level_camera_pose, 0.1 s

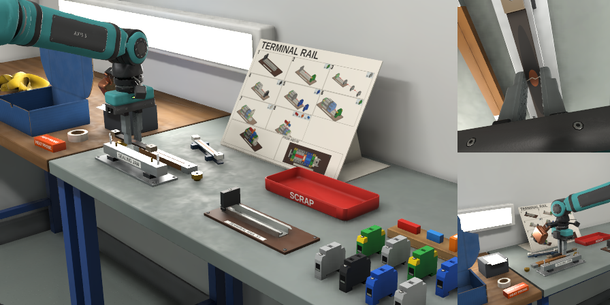R -250 553 1762, 0 100 0, -78 0 -63, 17. Camera 635, -1 32 95, 100 3 0
R437638690500600500422500437017

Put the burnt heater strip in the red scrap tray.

R447630686500600500422500438000
